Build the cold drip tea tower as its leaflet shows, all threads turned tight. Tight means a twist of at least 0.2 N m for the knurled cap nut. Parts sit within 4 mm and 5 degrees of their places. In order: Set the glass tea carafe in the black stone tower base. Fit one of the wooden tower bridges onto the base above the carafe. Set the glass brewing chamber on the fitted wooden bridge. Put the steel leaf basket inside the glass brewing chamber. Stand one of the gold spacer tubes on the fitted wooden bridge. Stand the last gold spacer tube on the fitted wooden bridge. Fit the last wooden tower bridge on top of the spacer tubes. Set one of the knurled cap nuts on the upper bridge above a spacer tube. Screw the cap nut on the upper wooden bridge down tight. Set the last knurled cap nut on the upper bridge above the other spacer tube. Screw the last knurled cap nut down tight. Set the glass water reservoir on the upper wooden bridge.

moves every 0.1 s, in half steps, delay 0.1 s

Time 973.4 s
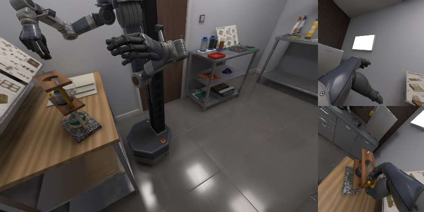C539 R363541402502600496544496410018t514529624i523562625m506562626r490543556l478541551e340525489 L474529347408526471495567574096t515512623i521394624m504394625r487393622l472396602e476582414

B505548555
B504539546
B503529533
B502516519
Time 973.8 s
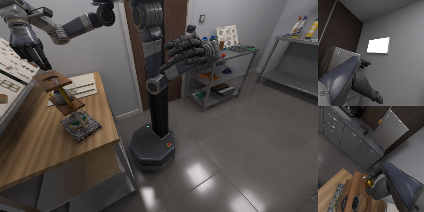C539 R387541371502600497557497418018t514529624i523562625m506562626r490543556l478541551e348525457 L506529334414526457484567572096t515512623i521394624m504394625r487393622l472396602e494582402

Rt503517495
hold
hold
hold
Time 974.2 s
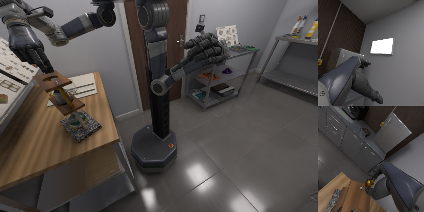C539 R389541369502600497559496419018t515529624i523562625m506562625r490543556l478541551e349525455 L509528335415526455482568572096t515512623i521394624m504394625r487393622l472396602e495582401

hold
hold
hold
hold
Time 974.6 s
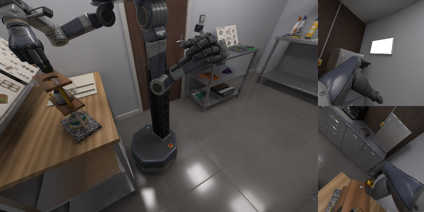C539 R390541368502600497559496419018t515529624i523562625m506562625r490543556l478541551e349525455 L509529333415526455482567572096t515512623i521394624m504394625r487393622l472396602e496582401

hold
hold
R501504502
R503512501
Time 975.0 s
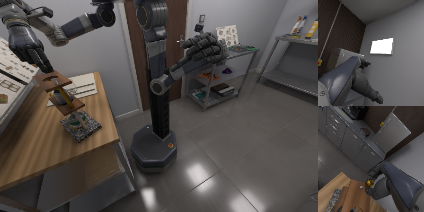C539 R389541368502600497559496419018t515529624i523562625m506562625r490543556l478541551e349526455 L509529334415526455482567572096t515512623i521394624m504394625r487393622l472396602e496582401

R501514502
R499514505498500501500
R497514506
R499514505
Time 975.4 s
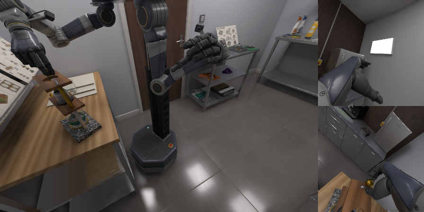C539 R389545368502600496559496419018t515529624i523562625m506562625r490543556l478541551e349528456 L509529334415526455482567572096t515512623i521394624m504394625r487393622l472396602e496582401

R498514504497500499500
R498516504
R499514503
R501514502
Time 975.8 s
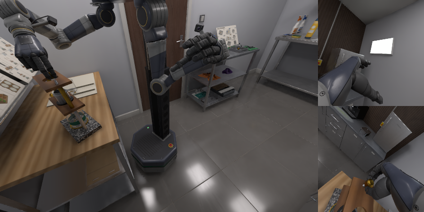C539 R388548368502600495559495419018t515529624i523562625m506562625r490543556l478541551e350531457 L509529334415526455482567572096t515512623i521394624m504394625r487393622l472396602e496582401

R502514503t501517495m500492496
R500514504
R499514503
R499514503
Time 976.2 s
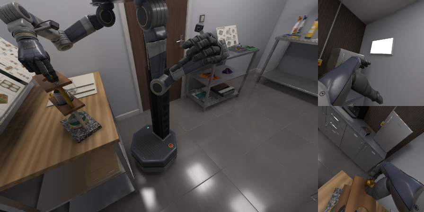C539 R389552368502600495559495419018t515529624i523562625m506562625r490543556l478541551e350533458 L509529334415526455482567572096t515512623i521394624m504394625r487393622l472396602e496582401

hold
hold
R498500504500520500500
R499500503500546500500
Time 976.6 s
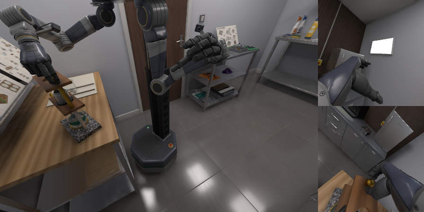C539 R389553368502600495557495418018t515529624i524562625m506562625r490543556l478541551e350534459 L509529334415526455482567572096t515512623i521394624m504394625r487393622l472396602e496582401

R498502504500570500500e506518506
R498502504500588500500
R498502504500598500500
R498502504500602500500
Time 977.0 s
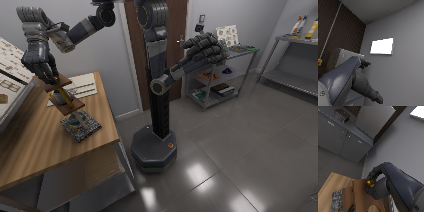C539 R389553368499600495504495400018t515530624i524562625m506562625r490543556l478541551e352535457 L509529334415526455482567572096t515512623i521394624m504394625r487393622l472396602e496582401

R498502504501602502500e527480431
R498502504501602502500e536468419
R497500502501604502500 L499498503
R498502504501602502500e554466415
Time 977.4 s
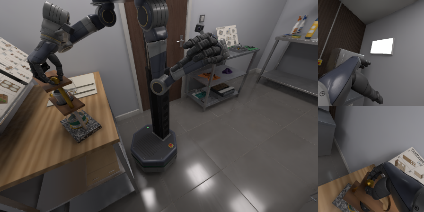C539 R389553368496600497433495426018t515529624i524562625m506562625r490543556l478541551e359531441 L509529334415526455482567572096t515512623i521394624m504394625r487393622l472396602e496582401

R498502504501592502500e533408430
R498502504503580501500e523368445
R496502505503572501500e530374457 Le500498500
R494500506501560502500e536406467
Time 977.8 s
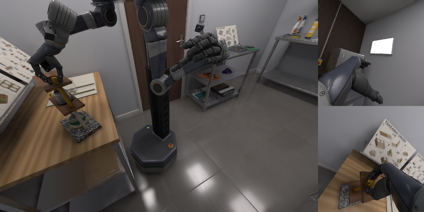C539 R389553368495600500402495483018t515529624i524562625m506562625r490543556l478541551e366508428 L509529334415526455482567572096t515512623i521394624m504394625r487393622l472396602e496582401

R496500505500544500500e531444477
R497500506502524499500
R497500506502508499500
hold
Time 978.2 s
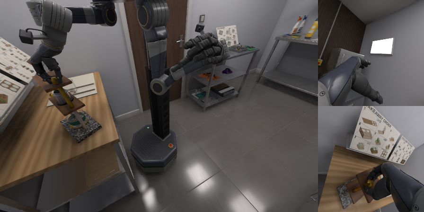C539 R389553368495600501401494510018t514529624i523561625m506561625r490543556l478541551e370501425 L509529333415526455482567572096t515512623i521394624m504394625r487393622l472396602e495582401

R497500506
Rt501512497i499494498m500495498e502494499
R497500506502496499500t500504499i500498499m500499499
R497500506502486499500t500499500i500501500m500501500e495476508
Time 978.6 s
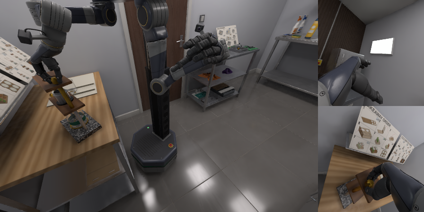C539 R389553368495600501401495510018t514528624i524561625m506561625r490543556l478541551e369500425 L509529334415526455482567572096t515512623i521394624m504394625r487393622l472396602e495582401

R499500505500466500500t500498500i500503500m500502500e488450519
R499500505500446500500t500498500i500504500m500504500e474446534
R500500507502422499500t500497500i500506500m500506500r500500501
R500500507503404498500t500497499i500506500m500506500r500499502l501498503
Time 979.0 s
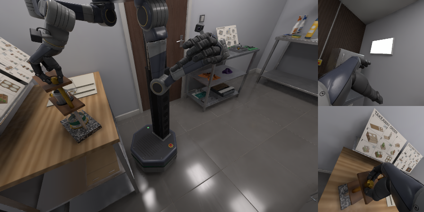C539 R388553368494600499403494478026t515524624i524565625m506565625r490543556l478541551e363491433 L509529334415526455482567572096t515512623i521394624m504394625r487393622l472396602e496582401

R500498504502396496500t500498500r500498506l500498505
R500498504501396497500t500501500r500499504l500499503e434508592
R501498506501398497500t500501500m500501500r500499506l500499505
R503498505501402497500t500501500r500499505e453522586
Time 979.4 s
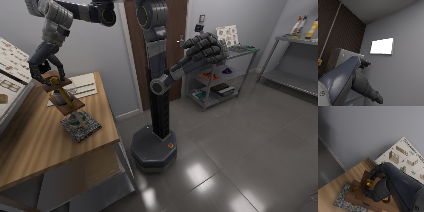C539 R388554369497600498445497417032t515523624i524570625m506569625r490541561l478540555e350493452 L509529334414526455482567572096t515512623i521394624m504394625r487393622l472396602e496582401

R502498503499410498500l501500504
R501498502499420498500r500500502
R500496500499426498500
R500496500500426500500e490542518
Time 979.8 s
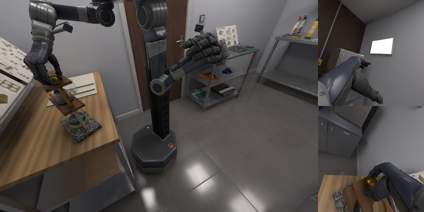C539 R388554369499600498507498400032t515523624i524570625m506570625r490540566l479539559e344500463 L509529334415526455482567572096t515512623i521394624m504394625r487393622l472396602e496582401

R501498502500426500500
R501500502500424500500e502544483
R501500502500418500500
R501498502500410500500e521536446
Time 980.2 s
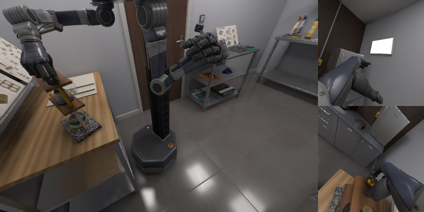C539 R388553369501600498560498420032t515523624i524570625m506570625r490540566l479539560e345510460 L509529334415526455482567572096t515512623i521394624m504394625r487393622l472396602e496582401

R501500502501404502500
R501500502501398502500
R504500502501396502500e557488404
R504498502499404503500
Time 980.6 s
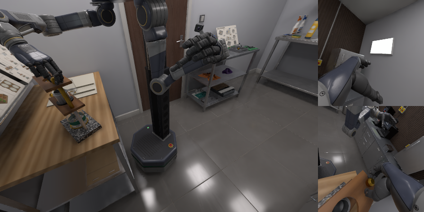C539 R388554369502600500598498482032t515523624i524570625m506570625r490540566l479539560e354512442 L509529334415526455482567572096t515512623i521394624m504394625r487393622l472396602e496582401

R501496502499426503500
R500498504499452503500
R499498505499476503500
hold
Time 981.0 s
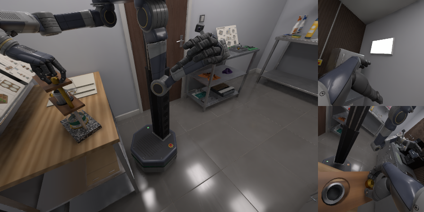C539 R389553368501600500595499530032t515523624i524570625m506570625r490540566l479539560e362510432 L509529333415526455482567572096t515512623i521394624m504394625r487393622l472396602e496583401

R498500504501500502500
hold
hold
hold
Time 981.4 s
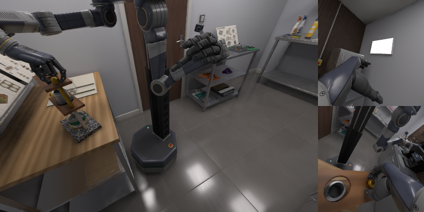C539 R388553368501600500595499531032t515523624i524570625m506570625r490540566l479539560e362510431 L509529334415526455482567572096t515512623i521394624m504394625r487393622l472396602e496583401

hold
R499498505
hold
R499500505
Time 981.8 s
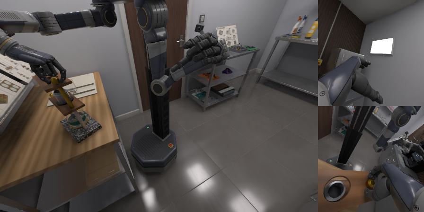C539 R388553369501600500595499531032t515523624i524570625m506570625r490540566l479539560e362510431 L509529334415526455482567572096t515512623i521394624m504394625r487393622l472396602e496583401

R500500504
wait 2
Rt500504500i500496500m500496500
hold
Rt500504500i500496500
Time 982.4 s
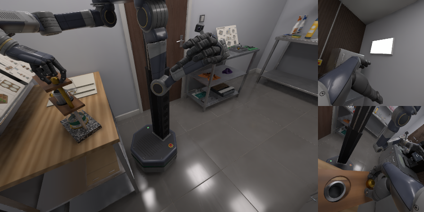C539 R388553369501600500595499531028t515525624i524568625m506568625r490540566l479539560e362510432 L509529334415526455482567572096t515512623i521394624m504394625r487393622l472396602e496583401

Rt500504500i500496500m500496500
Ri500496500
Rt500504500i500496500m500501500
Rt500499500i500496500
